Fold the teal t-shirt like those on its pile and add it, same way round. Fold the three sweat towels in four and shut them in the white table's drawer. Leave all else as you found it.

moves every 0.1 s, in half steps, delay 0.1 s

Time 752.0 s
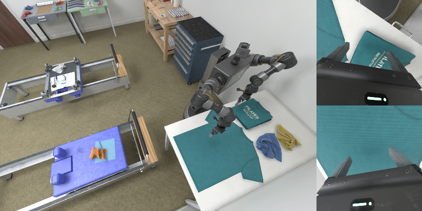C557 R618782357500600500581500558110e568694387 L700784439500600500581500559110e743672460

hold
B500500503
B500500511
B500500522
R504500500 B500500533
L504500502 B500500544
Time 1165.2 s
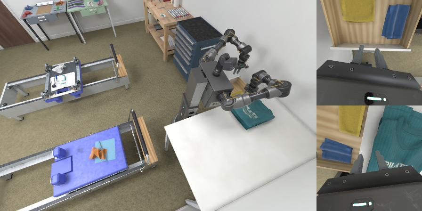C557 R730788464514599502574491434037e722696406 L719780535502599489401500485033e679695588

B451503429
B448504426
B446504423
R498498500 L500500500 B443504420
R498498500 B442505418
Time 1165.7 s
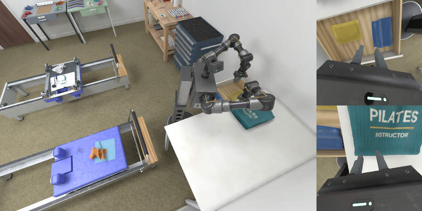C557 R700788431514599498555491417037e678696377 L708779503499599489401500511033e683695564

R498498500500502500500 L498500500 B440505414
B439505414
B439505415
B440505414
B439505414
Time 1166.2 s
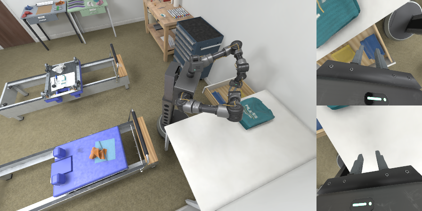C557 R654788404513599494525491404037e617696360 L684779469496599490409500541033e680695535

B441505417
B441505417
B443505419
B445505423
R502500502 B448505427
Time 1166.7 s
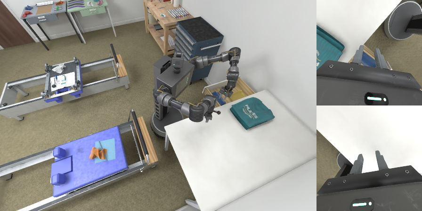C557 R603788392510599491495491401037e553696362 L652780445493599492426500567033e668695509

L502500502 B451504431
R502500502 L502500502 B454504437
B458503442
B461503447
R502500500 B465503453
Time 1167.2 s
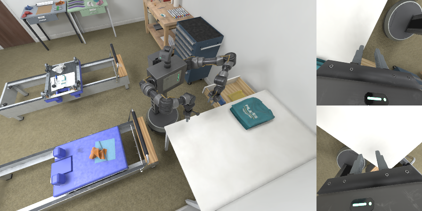C557 R560788395508599488469491405037e504696378 L620779433491599494445500584033e652695492

B469502458
L502500502 B474502467
R504500500 B479502474
B484501481
R504502500500498500500 B489501487
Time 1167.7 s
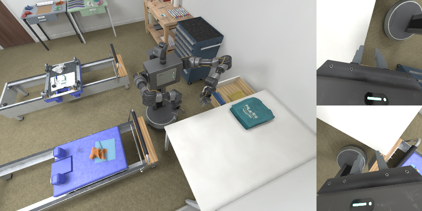C557 R534788402506599487455491411037e477696393 L600779431490599495459500591033e641695483

B493501492
L502500500 B496501495
B493501490
B485501479
L494498500 B474502469
